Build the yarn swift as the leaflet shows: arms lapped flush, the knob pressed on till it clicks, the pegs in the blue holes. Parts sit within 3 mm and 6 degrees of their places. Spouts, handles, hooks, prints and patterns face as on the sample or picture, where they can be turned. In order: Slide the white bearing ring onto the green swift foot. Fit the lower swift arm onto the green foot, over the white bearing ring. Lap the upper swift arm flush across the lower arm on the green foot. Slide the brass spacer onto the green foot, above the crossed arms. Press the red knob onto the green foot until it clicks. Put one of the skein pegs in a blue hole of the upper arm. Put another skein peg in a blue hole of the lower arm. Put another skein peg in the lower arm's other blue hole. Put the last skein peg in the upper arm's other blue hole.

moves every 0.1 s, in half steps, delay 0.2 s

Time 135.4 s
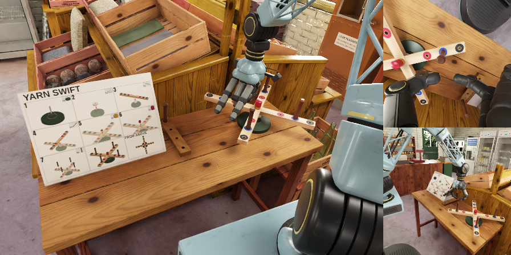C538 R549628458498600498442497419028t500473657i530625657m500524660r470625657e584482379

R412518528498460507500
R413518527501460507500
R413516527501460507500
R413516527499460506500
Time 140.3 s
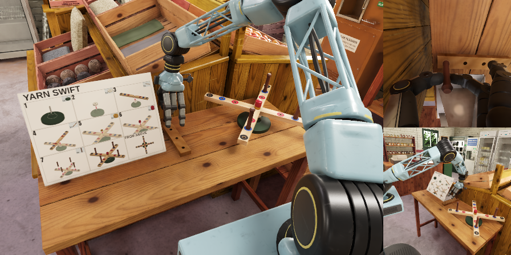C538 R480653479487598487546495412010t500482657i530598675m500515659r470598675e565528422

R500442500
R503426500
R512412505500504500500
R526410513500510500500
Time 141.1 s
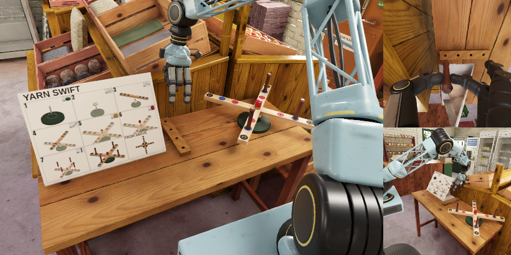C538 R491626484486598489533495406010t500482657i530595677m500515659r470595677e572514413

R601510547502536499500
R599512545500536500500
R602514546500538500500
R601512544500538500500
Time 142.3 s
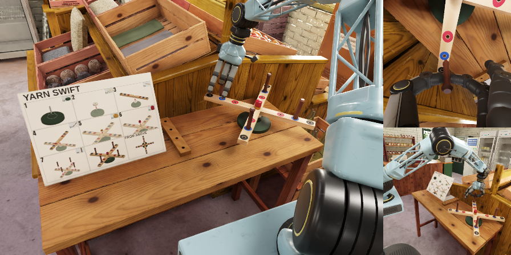C538 R540632507482598500471495405010t500482657i530595677m500515659r470595677e592515410

hold
hold
R505506496
R509514495498500501500
R509518495
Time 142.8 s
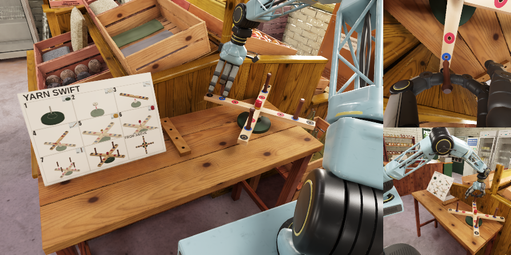C538 R540632507482598501470496405010t500482657i530595677m500515659r470595677e592514410

R504514499
R500510500
R498508501500500497500
R498508501499500496500
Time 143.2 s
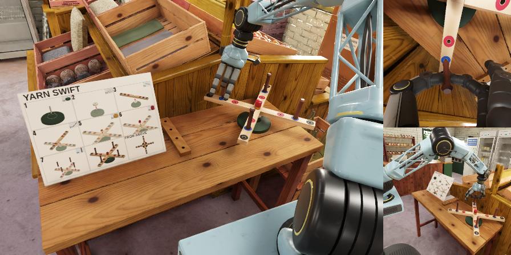C538 R541635507481598500470495405010t500482657i530595677m500515659r470595677e594516410

R496506501
R496504501499500498500
hold
hold
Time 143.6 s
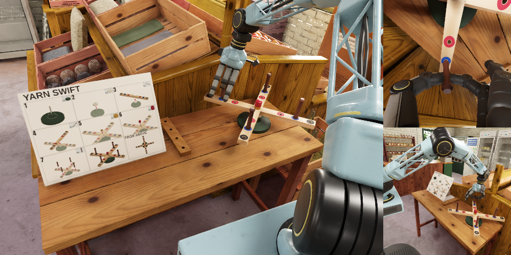C538 R541637507483599500470495405010t500482657i530595677m500515659r470595677e592517411

hold
R497506500499500496500
R494510502496504493500
R494510502498526494500
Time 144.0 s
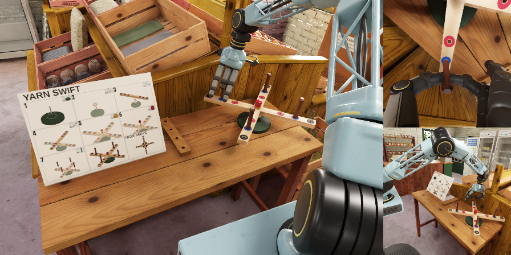C538 R541637507484599499470495405010t500482657i530595677m500515659r470595677e591517412

R498506501502550496500
R500500497505570496500
R499500498506582498500
R497502500506586498500
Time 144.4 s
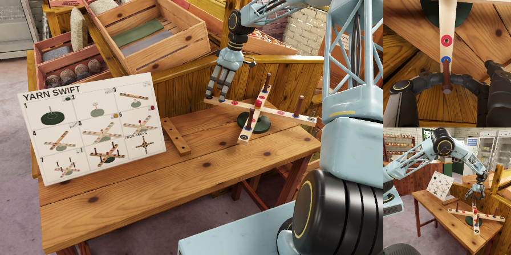C538 R540639507488599502448496415010t500482657i530595677m500515659r470595677e585513411

R500502500506586498500
R500502500505582496500
R500500500503574497500
R500500500503554497500
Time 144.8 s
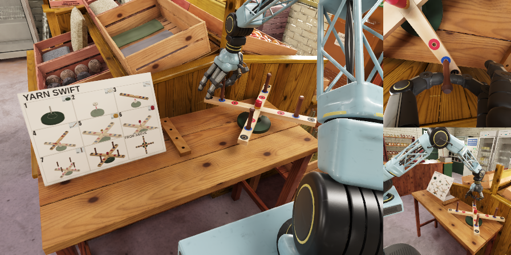C538 R540639507494599512408499461010t500482657i530595677m500515659r470595677e572505407

R500500500502506499500
R500502500498458501500
R503502500494428502500
R503502500494416502500
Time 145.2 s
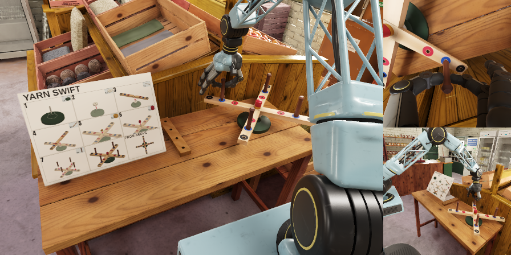C538 R540639507498599515402501482010t500482657i530595677m500515659r470595677e569505406

R500502500495412504500
R500500500495412504500
R502502499494414502500
R500502500494420502500
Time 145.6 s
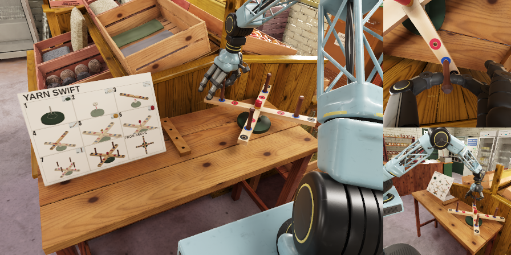C538 R540639507490599507429498430010t500482657i530595677m500515659r470595677e583512410

R501502502495434504500
R501502502498480501500
R499502498503532500500
R496500498504568499500
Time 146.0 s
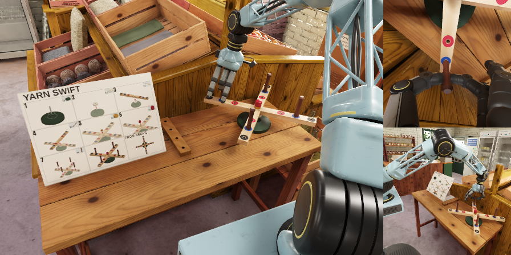C538 R541639507487599498471494405010t500482657i530595677m500515659r470595677e589518413

R499502498504582499500
R500502500505586496500
R499502498505588496500
R497502500506586498500
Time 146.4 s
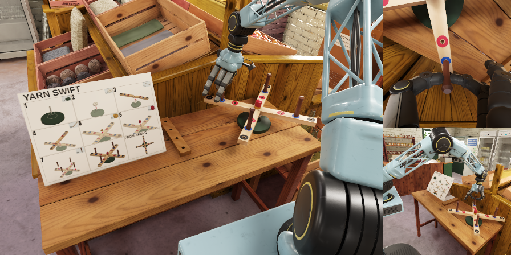C538 R540639507489599506431497428010t500482657i530595677m500515659r470595677e581510409

R501502502506580498500
R500500500505572496500
R499502498502530499500
R500502500498476501500
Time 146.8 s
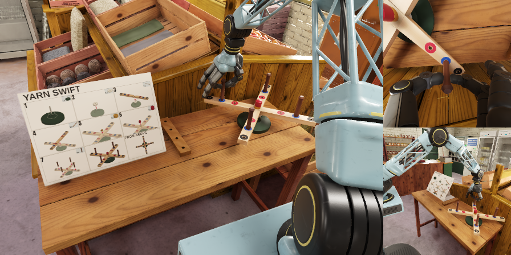C538 R541639508497599515402500480010t500482657i530595677m500515659r470595677e567504406

R506502501496436501500
R501502502496420501500
R497502500494412502500
R501502502495412504500
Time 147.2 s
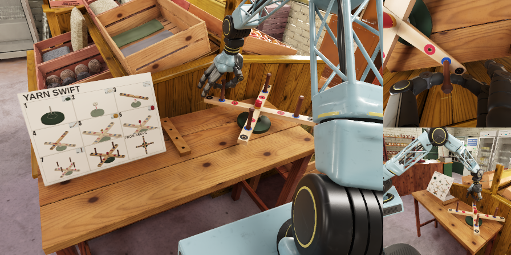C538 R541640507495599512408500461010t500482657i530595677m500515659r470595677e575507408

R503502500495412504500
R500502500495416504500
R500502500494422502500
R501502502497458503500
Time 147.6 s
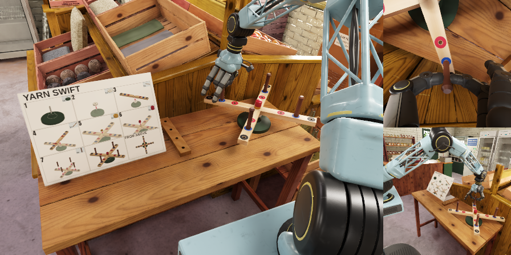C538 R540640507488599502454496411010t500482657i530595677m500515659r470595677e587515412

R500502500500512500500
R499500498504556499500
R497502500506576498500
R500502500506584498500
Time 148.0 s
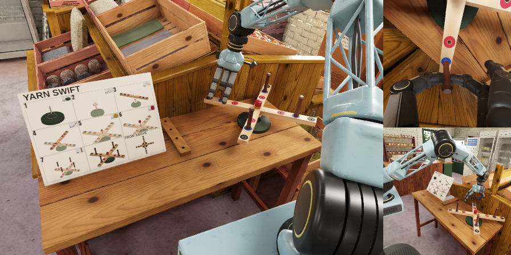C538 R540640507487599500460495408010t500482657i530595677m500515659r470595677e587516412

R498502501504586499500
R499502498504588499500
R500502500505584496500
R500500500505576496500
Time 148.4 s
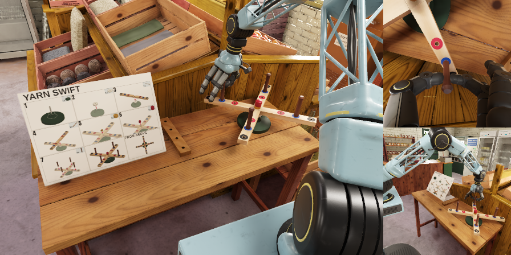C538 R540640507491599510415498447010t500482657i530595677m500515659r470595677e576508408

R498500501503560497500
R500500500502532499500
R500500500
hold
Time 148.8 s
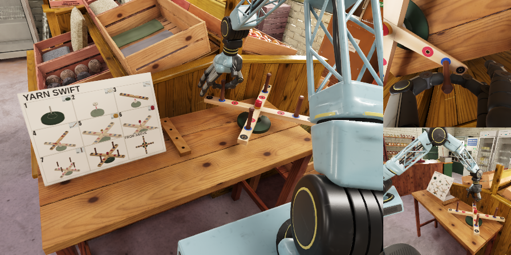C538 R541640508500599515400500494010t500482657i530595677m500515659r470595677e565504406

R500500500500500500500
hold
R500500500500490500500
R500502500498464501500
R502502499496440501500
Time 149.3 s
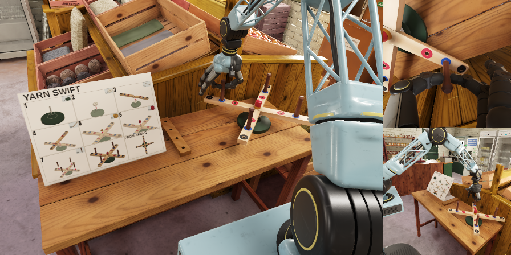C538 R540640508500599515400501495010t500482657i530595677m500515659r470595677e565504406

R503502500494424502500
R500502500495416504500
R500502500495414504500
R503502500494412502500
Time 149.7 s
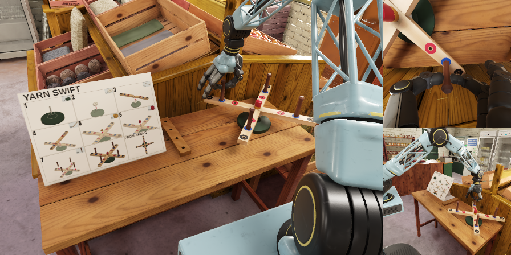C538 R540640507493599511412499452010t500482657i530595677m500515659r470595677e578509409

R500502500494414502500
R500502500495422504500
R500502500497444503500
R500502500500496500500
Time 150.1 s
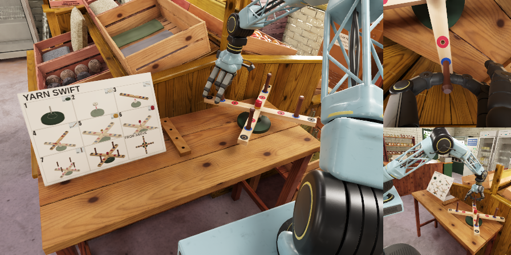C538 R540640507487599500463495407010t500482657i530595677m500515659r470595677e588517413

R497502500502546499500
R499502498504576499500
R500502500506586498500
R500502500506588498500
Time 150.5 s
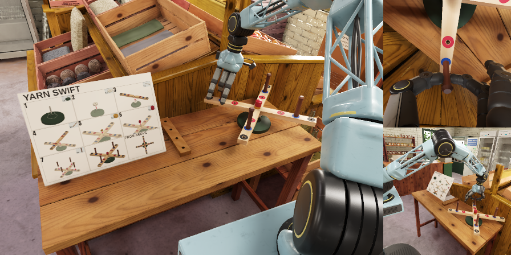C538 R540641507488599502452495413010t500482657i530595677m500515659r470595677e586515412

R497502500506588498500
R500502500505586496500
R500502500503578497500
R499502498503558497500
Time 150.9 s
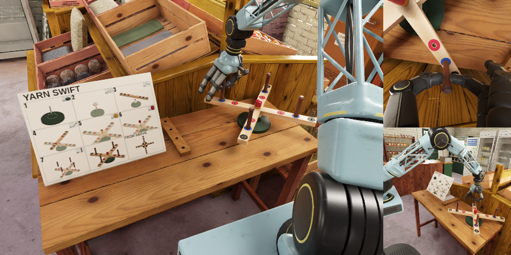C538 R541641508495599513406500466010t500482657i530595677m500515659r470595677e573507408

R502502499502508499500
R500500500498458501500
R503502500496428501500
R503502500494416502500
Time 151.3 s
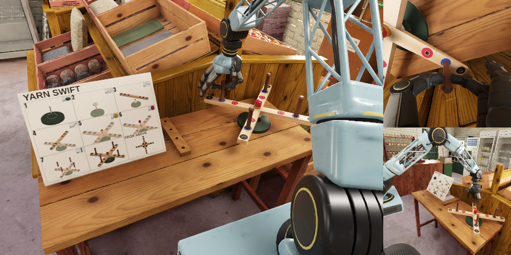C538 R540641507498599515402501482010t500482657i530595677m500515659r470595677e570506407

R500502500494412502500
R501502502495410504500
R500502500495410504500
R500502500494418502500
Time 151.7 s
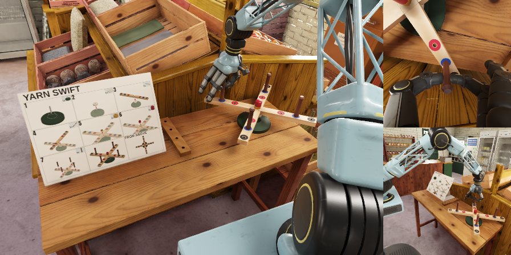C538 R540641507489599506435497424010t500482657i530595677m500515659r470595677e584513411

R500502500494436502500
R500502500498486501500
R500502500503536500500
R499500498504570499500
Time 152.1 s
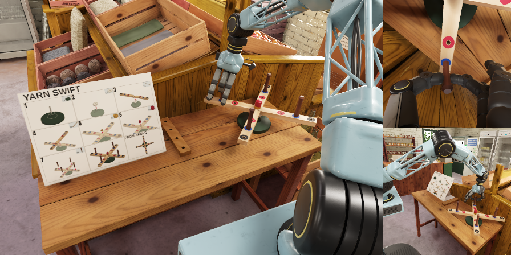C538 R540642507487599497472494404010t500482657i530595677m500515659r470595677e590519414

R497502500506584498500
R499502498506588498500
R499502498506588498500
R500502500504586499500
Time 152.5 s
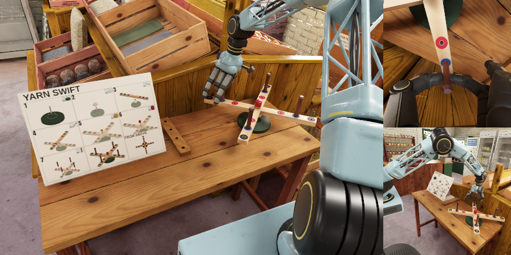C538 R540642507490599507429497430010t500482657i530595677m500515659r470595677e581511410

R498502501503580497500
R500502500503566497500
R498500501502520499500
R500502500499470498500
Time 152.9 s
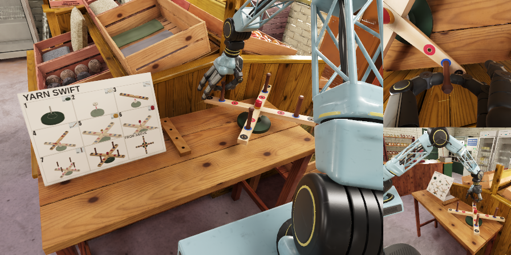C538 R540642507497599514402500482010t500482657i530595677m500515659r470595677e568506407

R503502500496434501500
R502502499494418502500
R503502500495412504500
R501502502495410504500
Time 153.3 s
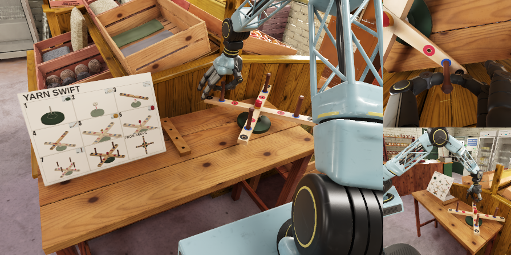C538 R540642507494599512408500460010t500482657i530595677m500515659r470595677e576509409

R501502502495414504500
R500502500494422502500
R500502500496436501500
R500500500498462501500
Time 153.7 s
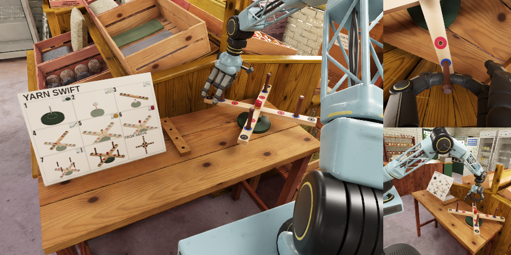C538 R540642507488599503449496414010t500482657i530595677m500515659r470595677e588517413

R500500500
hold
hold
R502498499500500503500m500483490
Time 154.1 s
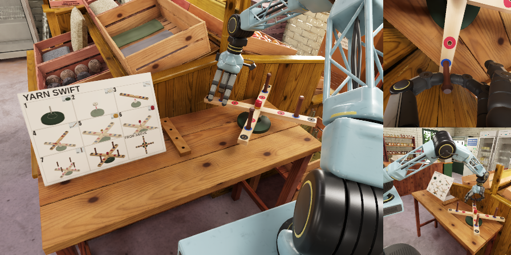C538 R541642507487599498470495405010t500482657i530595677m500515659r470595677e590520414

R503494497501500504500
R504490499502500506500
R504488499504500507500
R504490499504500507500
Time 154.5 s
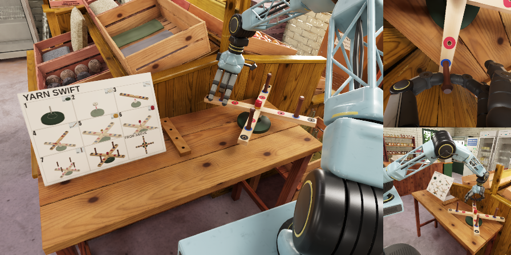C538 R541641507485599499470494405010t500482657i530595677m500515659r470595677e592519413

R503492497502500506500t500507496m500487493
R502496499t500503499m500495498
Rt500499500m500499500
Rm500501500
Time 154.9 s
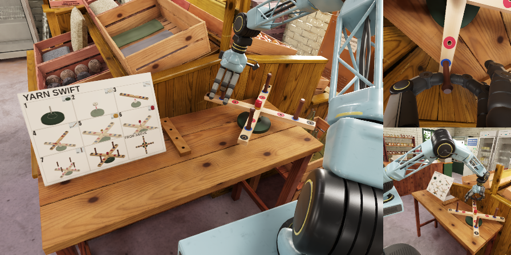C538 R542640506481598501470495405010t500481657i530595677m500515659r470595677e595518412

Rt500499499
Rm500500499
Rt500497499m500502499
Rt500496500m500504500
Rm500504500
Rt500499500i500511494r500511494
R500498500t500499501i500517491r500517491
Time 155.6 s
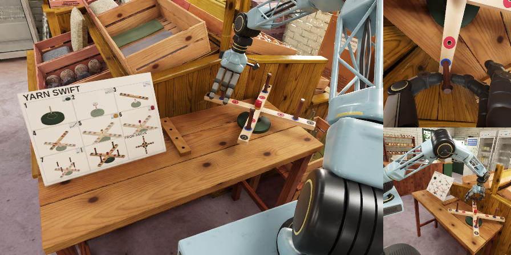C538 R541640507481598501470495405019t500477657i530595677m500519659r470595677e595518412

R500488500t500496501i500517490m500505501r500517490
R500476500t500493501i500516489m500508501r500516489
R500458500t500493501i500513490m500508501r500513490
R500448500i500510492m500505500r500510492
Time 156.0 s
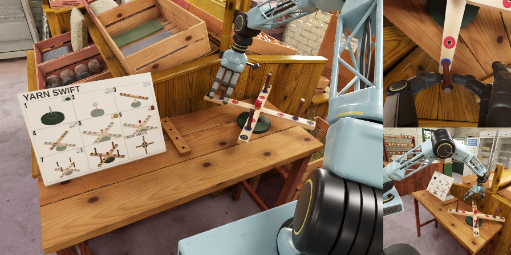C538 R541638507481598501470495405025t500474657i530611667m500523660r470611667e595517411

R503454497500502500500t500497500i500506495r500506495
R509468495499506498500
R521484491496514498500
R533496486495522497500i500501499r500501499
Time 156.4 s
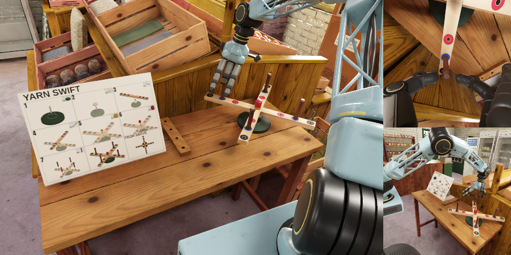C538 R542628506481598501468495405037t500469658i530624658m500529660r470624658e595513408

R543504480493528495500
R549508478493534495500
R552514478494536492500
R553516477494536492500
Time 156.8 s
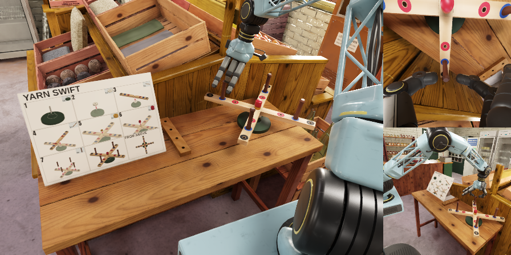C538 R549628503484599500453492412038t500468658i530624657m500529660r470624657e595509404

R551516477494536492500
R552516475495536494500
R552516475495536494500
R552518475495536494500
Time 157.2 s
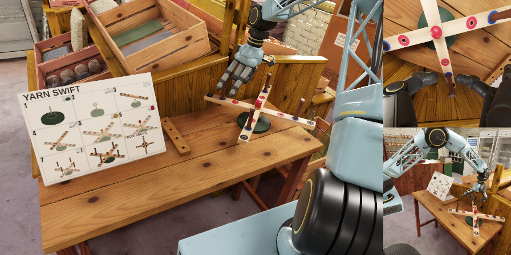C538 R560632498488599500431492428038t500468658i530625657m500530660r470624657e595505401

R552516478495536494500
R549514478496534493500
R542512481496528493500
R533512483498522494500
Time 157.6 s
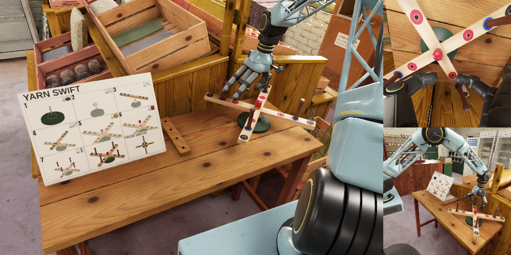C538 R571635494492600499414493449038t500468658i530625657m500530660r470624657e595502399

R524508491497516497500
R515504493499510498500
hold
hold
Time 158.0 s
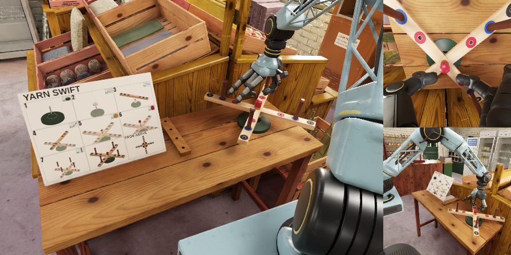C538 R578637491495600499408495462038t500468658i530625657m500530660r470624657e594501398

hold
R502508499500500497500
R503518500
R500526500500500497500
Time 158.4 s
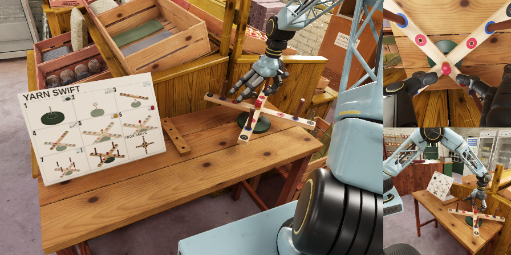C538 R578638490496600499407496463038t500468658i530625657m500530660r470624657e594501398

R500530500
R497532500
R500530500
R500524500
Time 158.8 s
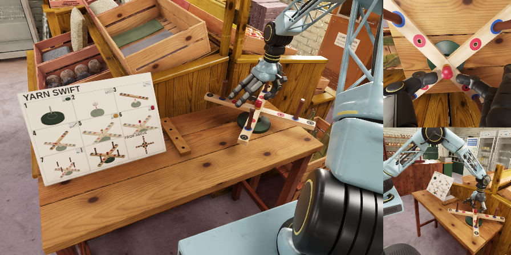C538 R578644490497600499407497463038t500468658i530625657m500530660r470624657e594504401

R500518500
R500510500
hold
hold
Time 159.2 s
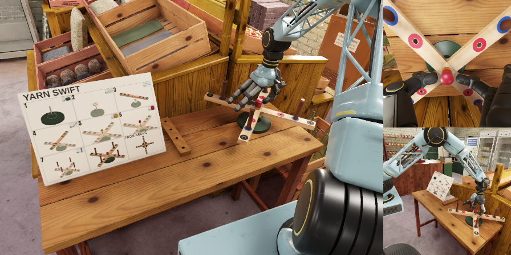C538 R578648490497600499407497463038t500468658i530625657m500530660r470624657e594506403

Rt500504500m500497500
Rt500508500m500493500
Rt500510500m500490500
Rt500504500m500496500
Rt500501499i500497502m500494497r500497502
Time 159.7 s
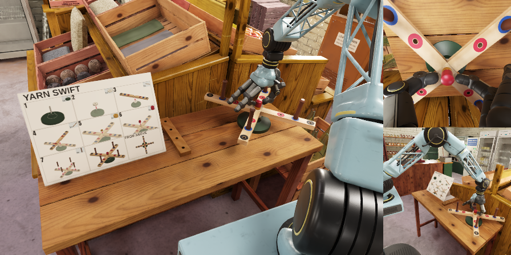C538 R578648490497600499407497463029t500473658i530625657m500525660r470624657e594506402

Rt500507495i500493506m500484491r500493506
Rt500514491i500492506m500474484r500492506
Rt500514492i500492506m500475484r500492506
Rt500517492i500492506m500472484r500492506
